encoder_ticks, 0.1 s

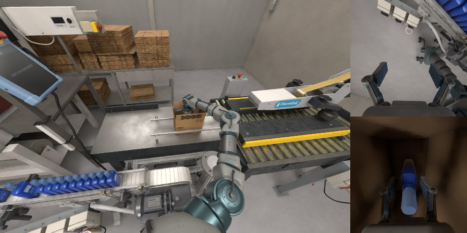R joints 104 64 -113 70 99 -80 -54, 519 -537 105, 0 1 -100, 85 -53 -1, 56. L joints -1 115 21 108 119 -97 25, 364 429 344, 0 0 -100, 0 -100 0, 96. Torso joints 352. Base. Head -39 46. Camera 75 -52 833, 54 -44 -72, -63 -77 0
3226,2779,765,2843,3179,1141,1430,56,2040,3356,2286,3275,3405,940,2335,96,352,0,0,2048,1600,2570

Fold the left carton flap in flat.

3226,2778,766,2842,3179,1141,1429,56,2040,3356,2286,3276,3405,940,2335,96,352,0,0,2048,1602,2570
